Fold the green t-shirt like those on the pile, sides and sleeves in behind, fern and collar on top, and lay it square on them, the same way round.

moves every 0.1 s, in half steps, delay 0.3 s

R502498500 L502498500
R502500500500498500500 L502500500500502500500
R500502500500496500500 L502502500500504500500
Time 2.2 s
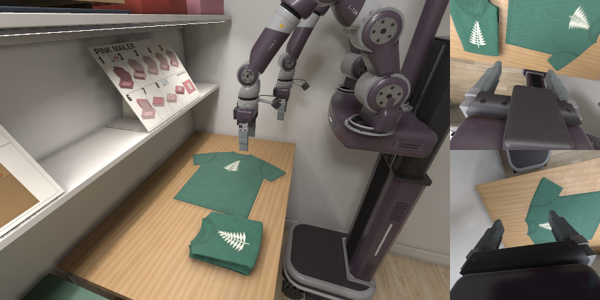C532 R562601485500600500469500405094e598483486 L518596414500600500532500595094e562486406

R496506502500492500500 L500506498500508500500
R494508503500486500495 L496510496500514500495
R492512503500482500500 L493514495500520500500
R488514503500478502496 L493516495500524500496
R486518503500476502500 L493520493500526502500
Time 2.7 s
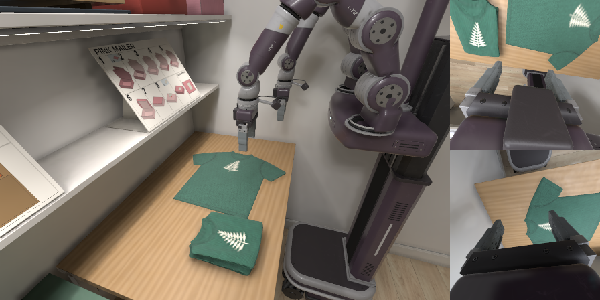C532 R561601485500600500472500404094e597484486 L518597414500600500536500593094e561487406

R484520503500472500497 L491522493500528502497
R484520503500470500500 L489522493500530500500
R484518503500472502497 L489524493500532500497
R484520503500472502500 L491524491500532502500
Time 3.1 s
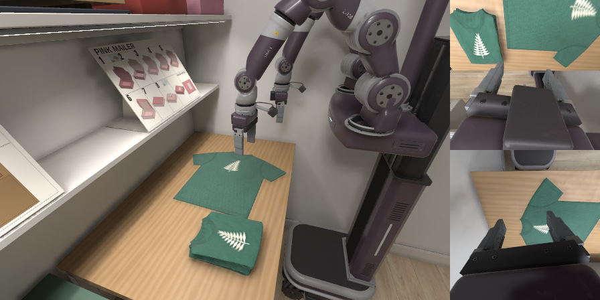C532 R558605486500600500489500401085e593487486 L516601412500600500552500586085e558490406

R484520503500470500496 L491524491500532502496
R484520503500470500500 L491524493500530500500
R484520505500470502497 L489522493500530500497
R484520505500470502500 L491524493500532502500
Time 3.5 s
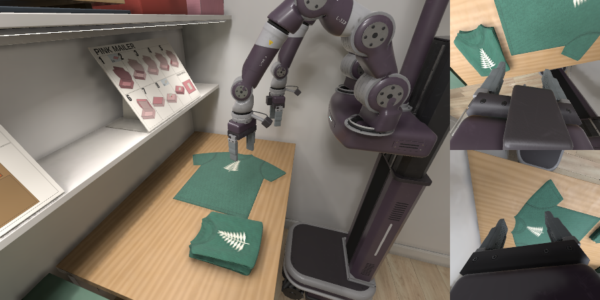C532 R554610486500600500511500401079e588491486 L513606410500600500571500571079e554494405

R482520504500470500497 L491524493500532502497
R484520503500470500500 L491522491498532500500
R484520503500470502496 L489522491498532500496
R484520503500472502500 L489522493500530502500
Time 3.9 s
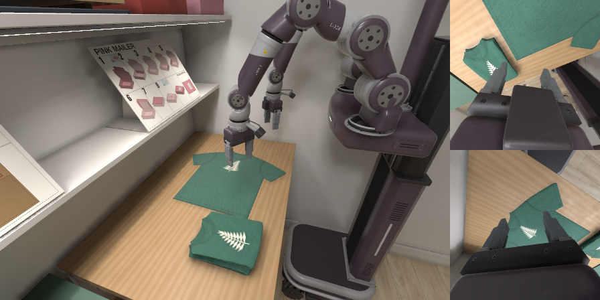C532 R550615487500600500534500406072e583495487 L510612409500600500586500551072e550498404

R484520503500472500497 L491524493500530502497
R484520505500470500500 L489524493500532502500
R482520506500470502497 L491524493500532500497
R484520503500470502500 L491524493500530500500
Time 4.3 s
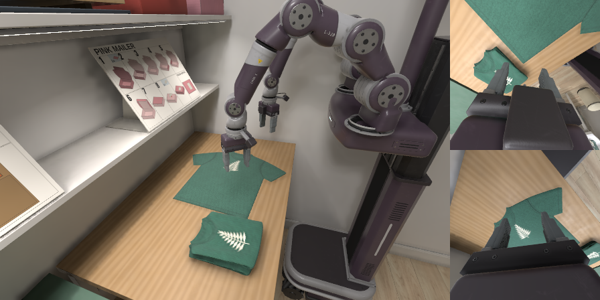C532 R546620488500600500555500416065e579500487 L507618407500600500596500529065e546503403

R484520503500470500496 L489522493500530502496
R482520504500472500500 L489522491500532502500
R484520505500472502500 L491524491500532500500
R486520505500472502500 L491522493500528500500
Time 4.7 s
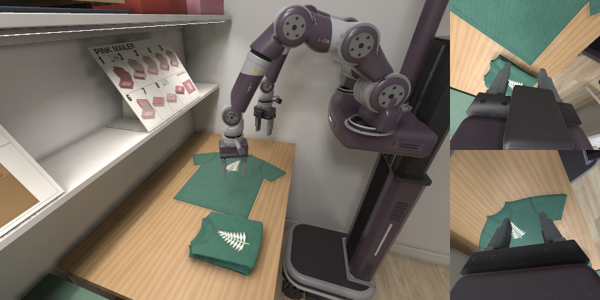C532 R542625489500600500573500431059e575505488 L505623405500600500600500505059e542508402

R486518503500474500496 L491520495500528502496
R488514503500478500500 L493516495500524502500
R492512503500482502500 L495512494500520500500
R494508503500486502500 L498508496500514500500
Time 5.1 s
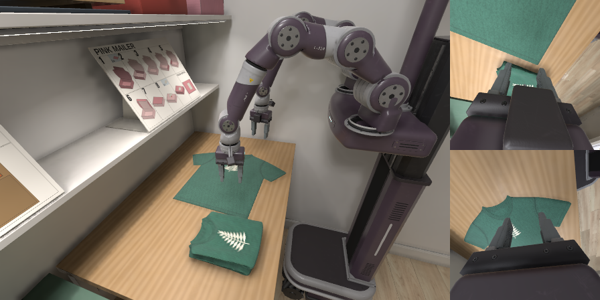C532 R538630490500600500586500449055e571511488 L502629403501600500598500481055e539514401

R498506502500490500500 L498506498500508502500
L500502500500504502500
R500498500
hold
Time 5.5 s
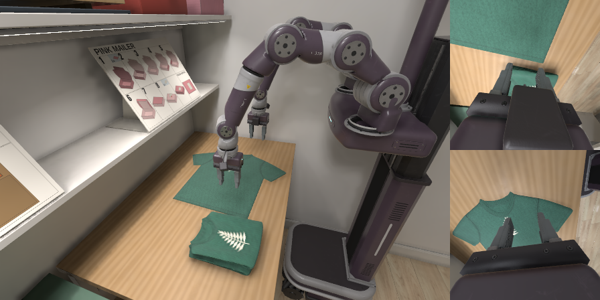C532 R535633490500600500592500462051e569514489 L500632402501600500594500466051e537517400

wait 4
R504498502 L504496502
hold
hold
hold
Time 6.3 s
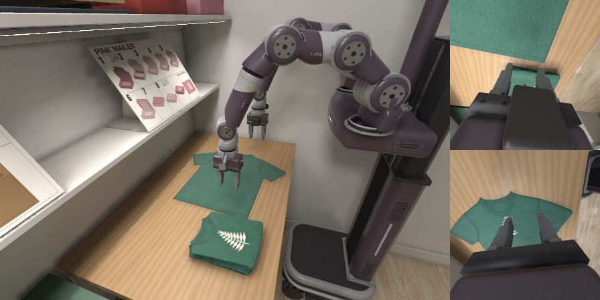C532 R535633490500600500593500464051e569514489 L500633402500600501593500464051e537518400

R502504502 L502504502
R502512502 L502512500
R502524500 L502524500
R502534500498498500500 L504534500
R500540500 L502538498498500500500
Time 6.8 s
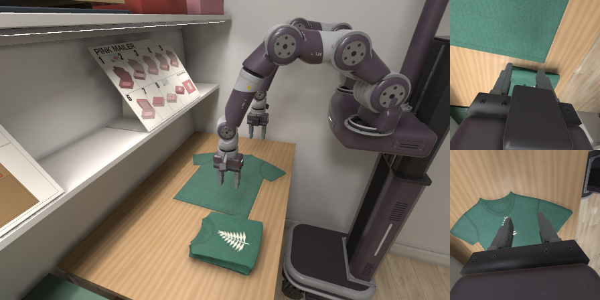C532 R535633490500600500593500464051e569515489 L500633402500600501593500464051e537518400

R500540500 L502540498
R502540500500500502500 L504540500
R502538500 L504538498
R500538498 L502540498
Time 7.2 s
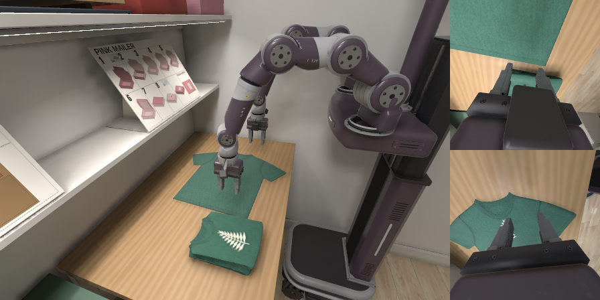C532 R535640490500600500594499465051e567521489 L500640402500600500593500464051e535524400

R500540498 L502540498
R498540500 L502540498
R500540500 L504540500
R500538500 L504536500
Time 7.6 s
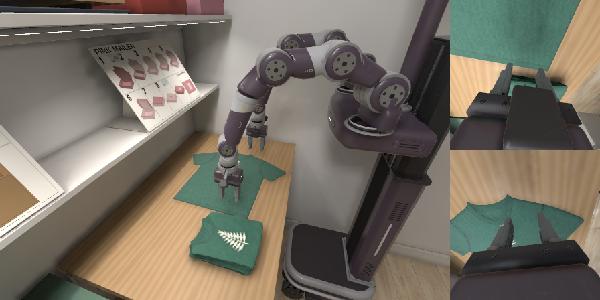C532 R535650490500600500594500465051e564529489 L500650401500600500593500464051e533532400

R500534500 L502534498
R502526500 L502526498
R502516500 L504516500
R502506502 L502506502
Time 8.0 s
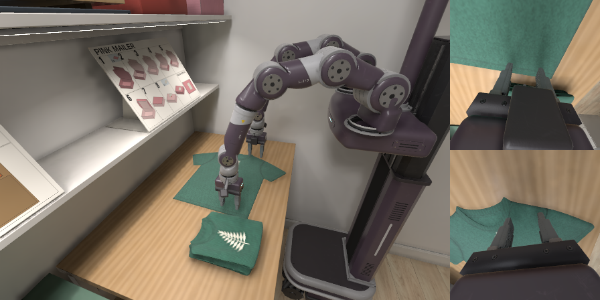C532 R534659490500600500594500465051e562537489 L500659401500600500593500464051e531540400

hold
hold
R502498500
R502498500500498500500
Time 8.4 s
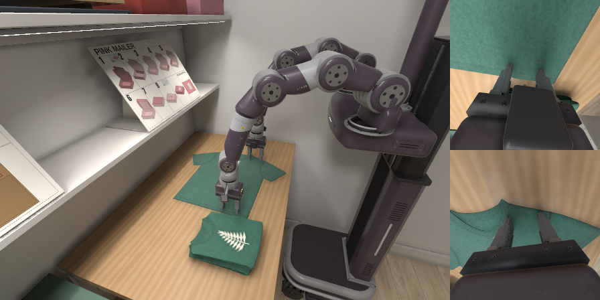C532 R534663490500600500594500465051e562542489 L500664400500600500593500464051e531544400

R502502500 L502500500
R502504500 L502502500
R502504502
R500504502 L502504500
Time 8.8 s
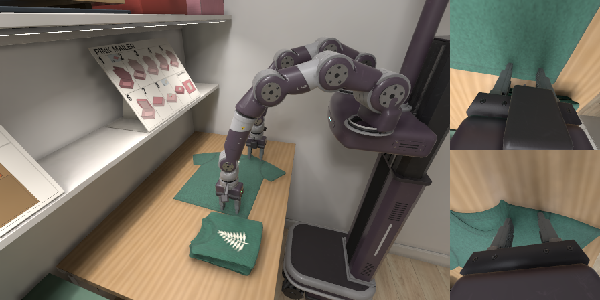C532 R534664489500600500594500465051e562542488 L500664400500600500593500464051e531544400

R500504500
R502504500
R502506500
hold
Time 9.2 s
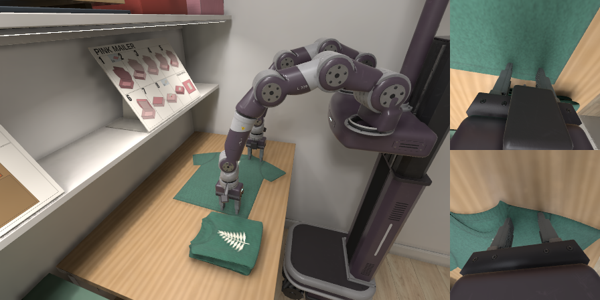C532 R534665490500600500594500465051e562543489 L500664400500600500593500464051e531545400

hold
R502506500500500500495 L502504500500500500495
R502504500
hold
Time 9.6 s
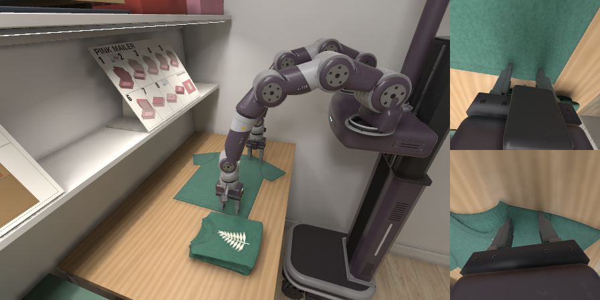C532 R534665490500600500594500465051e561543489 L500664400500600500593500464051e531545400

hold
R504504500500500500494 L504504500500500500494
hold
hold
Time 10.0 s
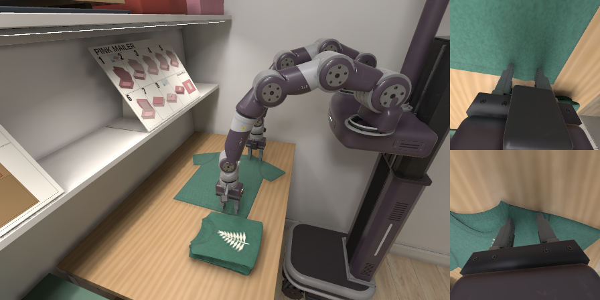C532 R534665490499600500594501465046e561543488 L500664400500600500593500464046e531545400

R504506500
R504506500500500498495 L504504502500500498495
hold
R504504502
hold
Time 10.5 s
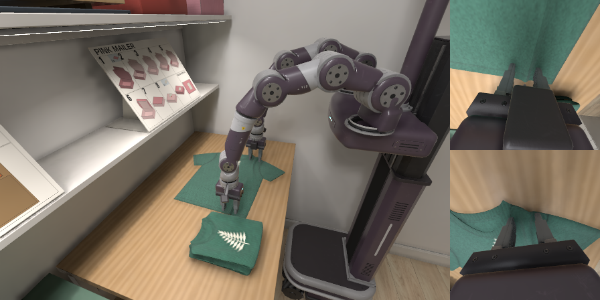C532 R534665490499600500594501465041e561543488 L500664400499600500593500464041e531545400

R504506500498500500494 L502504500500500500494
hold
hold
hold
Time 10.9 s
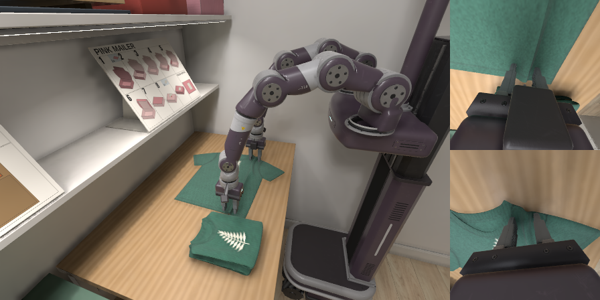C532 R533665490500600500594500465036e561543488 L500664400500600500593500464036e531545400

R506504501500500498495 L504504500500500500495
hold
R506506499
hold
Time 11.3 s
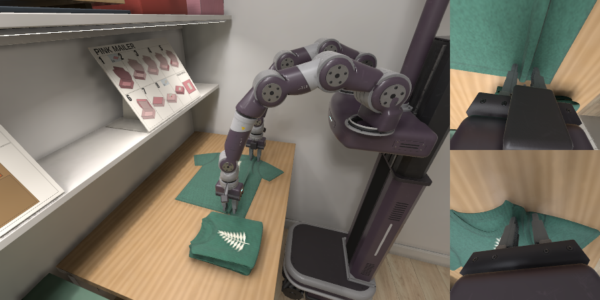C532 R533665490499600499594501465030e561543489 L500664400500600500593500464030e531545400

R506506499500500500494 L504504500500500500494
hold
R506504499
hold
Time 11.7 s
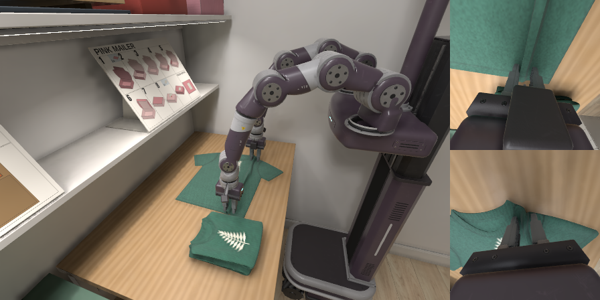C532 R533665490499600499594500465026e561543489 L500664400500600500593500464026e531545400

R506506501500500498495 L502504502500500498494
hold
hold
hold
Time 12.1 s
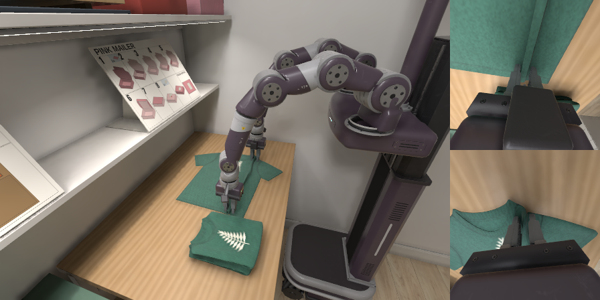C532 R533665490499600499594501465020e562543489 L500664400499600500593500464020e531545400

R504506500500500500495 L504504500500500500495
hold
hold
R506504499
